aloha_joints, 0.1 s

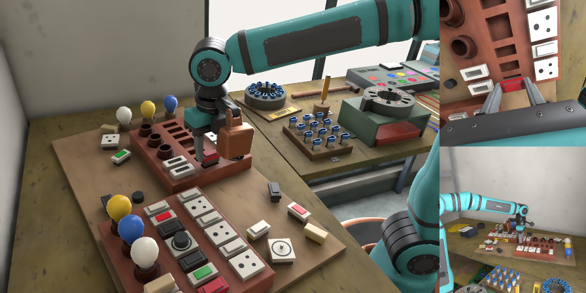R joints 20 -3 111 0 72 -128, 582 -188 87, 0 0 -100, -95 -31 0, 47. Base. Camera 747 477 568, -23 -80 -56, -97 26 3
[0.345, -0.051, 1.930, -0.003, 1.258, -2.232, 0.42, 0.000, 0.000, 0.000]

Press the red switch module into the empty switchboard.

[0.346, -0.050, 1.933, -0.003, 1.253, -2.233, 0.32, 0.000, 0.000, 0.000]
